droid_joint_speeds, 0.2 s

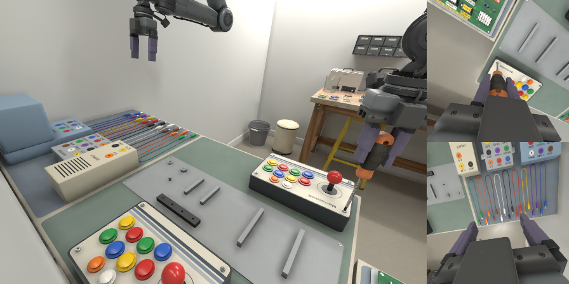R joints -31 -6 8 136 9 -95 -19, 275 -289 325, 17 0 -99, 0 -100 0, 94. L joints -5 67 -27 97 -57 -27 112, 304 463 206, 4 0 -100, 33 -94 1, 32. Torso joints 755. Base. Camera 753 401 400, -71 -52 -48, -60 80 4

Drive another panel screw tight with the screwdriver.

[0.00, 0.00, 0.00, 0.00, 0.00, 0.00, 0.00, 0.00, 0.19, 0.15, -0.34, 0.00, 0.16, 0.21, -2.10, 0.75, -0.001, 0.000, 0.000, 0.00]
